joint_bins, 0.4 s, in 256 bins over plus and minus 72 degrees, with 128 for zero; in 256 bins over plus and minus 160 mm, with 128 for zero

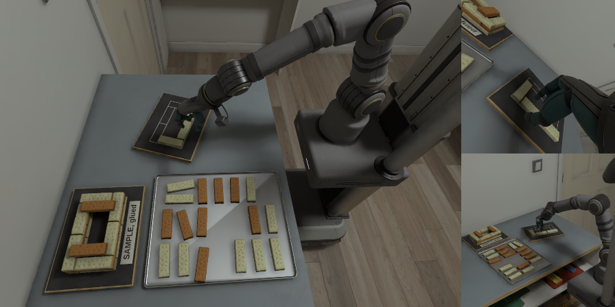R joints -19 15 -8 103 -29 29 47, 554 67 80, 3 -1 -100, 97 -23 3, 19, tips 12 17 105, 13 61 106, 5 37 62. Torso joints 469. Base. Camera 498 519 631, -8 -55 -83, -100 6 6

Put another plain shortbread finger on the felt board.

110 133 131 120 119 139 147 60 128 128 128 128 128 128 128 128 128 128 128 128 128
